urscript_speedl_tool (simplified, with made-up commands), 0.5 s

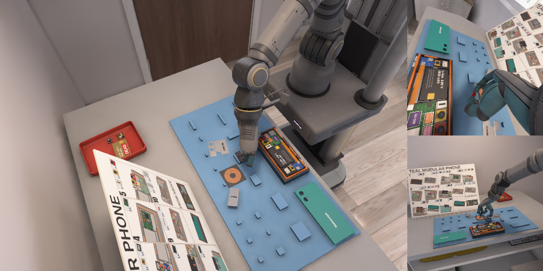R 98 631 390, 15 98 12, -25 15 -96, 7, tips 15 26 90, 15 52 91, 6 37 53. Base. Camera 1490, -3 81 59, 100 4 0

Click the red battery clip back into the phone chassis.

speedl(in_tool([0.049, -0.042, -0.034, -0.12, -0.09, -0.63]), a=5)
rq_move(255)
set_thumb([0.000, 0.000, 0.000])
set_index([0.000, 0.000, 0.000])
set_middle([0.000, 0.000, 0.000])
set_base([0.000, 0.000, 0.000])
